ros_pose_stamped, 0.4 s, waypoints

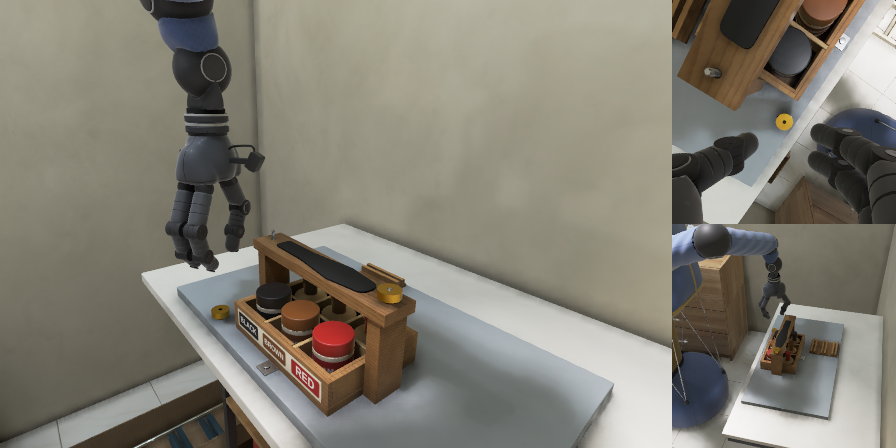R 639 -11 147, 0 -1 -100, -84 -54 0, 51, tips 0 -38 176, 15 36 178, -15 36 178. Base. Camera 445 -565 376, 58 75 -31, 80 -60 3
pose: {position: {x: 0.6386, y: -0.0107, z: 0.1470}, orientation: {x: 0.876, y: -0.482, z: 0.005, w: 0.004}}
gripper: {position: 0.0513}
thumb: {thumb_x: 0.0000, thumb_y: -0.0376, thumb_z: 0.1764}
index: {index_x: 0.0152, index_y: 0.0361, index_z: 0.1782}
middle: {middle_x: -0.0152, middle_y: 0.0363, middle_z: 0.1780}
base: {forward: 0.0000, left: 0.0000, turn_left: 0.000}

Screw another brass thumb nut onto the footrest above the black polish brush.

pose: {position: {x: 0.6366, y: -0.0068, z: 0.0746}, orientation: {x: 0.879, y: -0.476, z: 0.002, w: 0.001}}
gripper: {position: 0.0514}
thumb: {thumb_x: 0.0000, thumb_y: -0.0373, thumb_z: 0.1763}
index: {index_x: 0.0152, index_y: 0.0364, index_z: 0.1783}
middle: {middle_x: -0.0152, middle_y: 0.0362, middle_z: 0.1779}
base: {forward: 0.0000, left: 0.0001, turn_left: 0.000}
